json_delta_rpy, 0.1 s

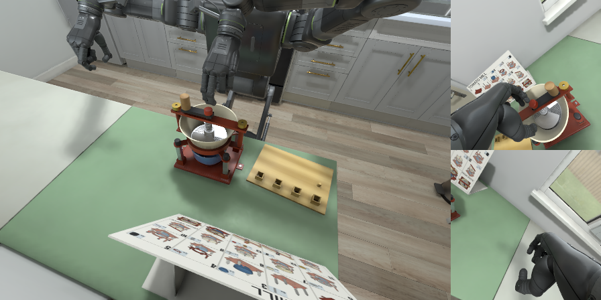R 412 -374 234, 0 0 -100, 100 -1 0, 20, tips 17 23 106, 17 72 108, 6 44 74, -10 40 66, -22 39 59. L 434 24 248, 0 0 -100, -100 1 0, 45, tips 15 -16 125, 23 -77 125, 6 -77 125, -10 -40 66, -22 -39 59. Base. Camera 866 191 562, -62 -19 -76, -32 95 3

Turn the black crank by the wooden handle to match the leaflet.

{"left": {"position": {"x": 2.1, "y": -6.9, "z": 3.0}, "grip": 0.40, "thumb": {"thumb_x": 0.0, "thumb_y": -3.0, "thumb_z": -1.0}, "index": {"index_x": 0.0, "index_y": -1.1, "index_z": 0.0}, "middle": {"middle_x": 0.0, "middle_y": 0.0, "middle_z": -1.0}}}
